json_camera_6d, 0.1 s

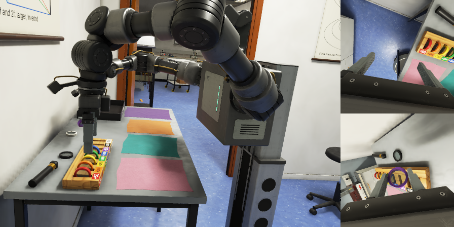R -370 28 1152, -16 85 -50, -12 49 87, 51. L -203 65 697, -9 97 25, -18 -26 95, 110. Base. Camera 464, 9 -97 -25
{"right": {"position": [-0.370, 0.028, 1.152], "rotation": [-0.980, -0.197, -0.023, -0.118, 0.486, 0.866], "gripper": 0.051}, "left": {"position": [-0.203, 0.065, 0.697], "rotation": [-0.980, -0.038, -0.195, -0.179, -0.257, 0.950], "gripper": 0.110}, "base": [0.000, 0.000, 0.000]}

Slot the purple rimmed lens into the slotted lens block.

{"right": {"position": [-0.362, 0.027, 1.146], "rotation": [-0.989, -0.104, 0.101, 0.034, 0.510, 0.859], "gripper": 0.046}, "left": {"position": [-0.203, 0.065, 0.697], "rotation": [-0.980, -0.038, -0.195, -0.179, -0.257, 0.950], "gripper": 0.110}, "base": [0.000, 0.000, 0.000]}
